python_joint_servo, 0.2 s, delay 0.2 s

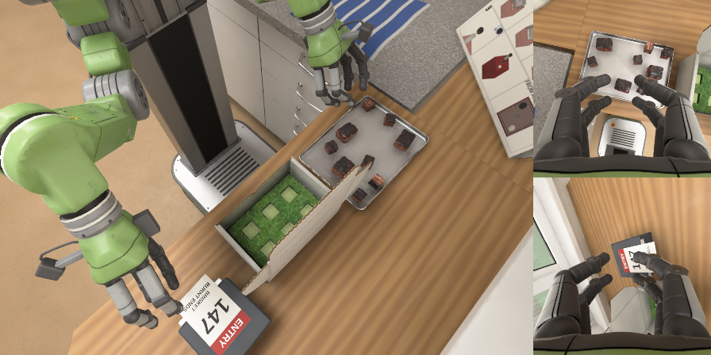R joints 28 -24 83 78 145 124 -52, 519 -393 189, 59 -16 -79, -76 21 -61, 32, tips 18 -24 146, 18 24 147, -18 24 147, -18 -24 147. L joints -25 -56 96 87 118 122 -103, 452 112 144, 54 11 -83, 19 -98 0, 32, tips 18 24 147, 18 -24 146, -18 -24 146, -18 24 146. Torso joints 722. Base. Camera 653 -288 652, -33 26 -91, 69 72 -4
right.servo_j([0.492, -0.413, 1.441, 1.364, 2.526, 2.167, -0.912])
right.gripper.move(0.032)
right.move_thumb(0.018, -0.024, 0.146)
right.move_index(0.018, 0.024, 0.147)
right.move_middle(-0.018, 0.024, 0.147)
right.move_ring(-0.018, -0.024, 0.147)
left.servo_j([-0.444, -0.977, 1.668, 1.527, 2.067, 2.128, -1.802])
left.gripper.move(0.032)
left.move_thumb(0.018, 0.024, 0.147)
left.move_index(0.018, -0.024, 0.146)
left.move_middle(-0.018, -0.024, 0.146)
left.move_ring(-0.018, 0.024, 0.146)
torso.move(0.722)
base.move(0.000, 0.000, 0.000)

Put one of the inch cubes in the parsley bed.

right.servo_j([0.492, -0.414, 1.442, 1.366, 2.526, 2.168, -0.913])
right.move_thumb(0.018, -0.024, 0.147)
left.servo_j([-0.396, -0.475, 1.560, 1.025, 2.112, 2.084, -1.696])
